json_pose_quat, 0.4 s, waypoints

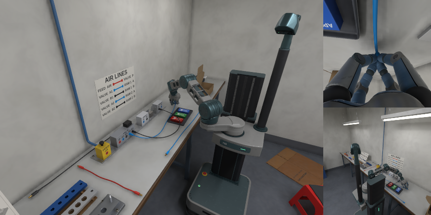R -271 -587 50, -58 -15 -80, -37 -83 42, 0, tips 0 -12 160, 15 0 159, 0 7 157, -9 0 158. Base. Camera 1150 93 822, -76 -45 -47, -51 86 -1
{"arm": {"position": [-0.271, -0.587, 0.050], "rotation": [0.155, 0.915, -0.250, -0.275], "gripper": 0.000, "thumb": [0.000, -0.012, 0.160], "index": [0.015, 0.000, 0.159], "middle": [0.000, 0.007, 0.157], "ring": [-0.009, 0.000, 0.158]}, "base": [0.000, 0.000, 0.000]}

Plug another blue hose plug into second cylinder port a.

{"arm": {"position": [-0.264, -0.560, 0.134], "rotation": [0.184, 0.935, -0.160, -0.259], "thumb": [0.000, 0.028, 0.128], "index": [-0.038, 0.000, 0.109], "middle": [0.000, -0.039, 0.110], "ring": [0.039, 0.000, 0.109]}, "base": [0.000, 0.000, 0.001]}
